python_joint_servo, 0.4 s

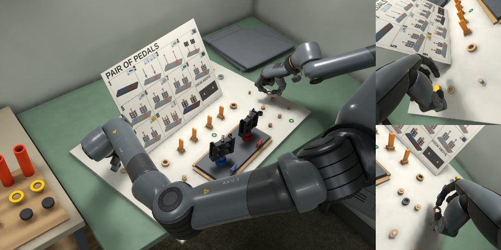R joints 2 75 -37 116 32 -37 45, 503 -327 60, 0 0 -100, 98 19 0, 6, tips 17 29 108, 25 60 109, 6 44 65, -13 42 58. L joints 45 49 -49 70 94 -50 -56, 667 242 59, 11 2 -99, -42 91 -3, 17, tips 17 -23 108, 26 -69 109, 6 -44 75, -13 -40 66. Torso joints 720. Base. Camera -31 740 1045, 46 -54 -71, -76 -66 0
right.servo_j([0.043, 1.313, -0.647, 2.023, 0.561, -0.640, 0.786])
right.gripper.move(0.006)
right.move_thumb(0.017, 0.029, 0.108)
right.move_index(0.025, 0.060, 0.109)
right.move_middle(0.006, 0.044, 0.065)
right.move_ring(-0.013, 0.042, 0.058)
left.servo_j([0.784, 0.851, -0.861, 1.220, 1.641, -0.866, -0.971])
left.gripper.move(0.017)
left.move_thumb(0.017, -0.023, 0.108)
left.move_index(0.026, -0.069, 0.109)
left.move_middle(0.006, -0.044, 0.075)
left.move_ring(-0.013, -0.040, 0.066)
torso.move(0.720)
base.move(0.000, 0.000, 0.000)

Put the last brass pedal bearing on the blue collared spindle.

right.servo_j([0.045, 1.311, -0.649, 2.020, 0.563, -0.640, 0.784])
right.gripper.move(0.000)
right.move_thumb(0.018, 0.033, 0.106)
right.move_index(0.025, 0.056, 0.107)
left.servo_j([0.789, 0.835, -0.856, 1.188, 1.655, -0.879, -1.016])
left.move_thumb(0.018, -0.023, 0.108)
left.move_middle(0.006, -0.044, 0.074)
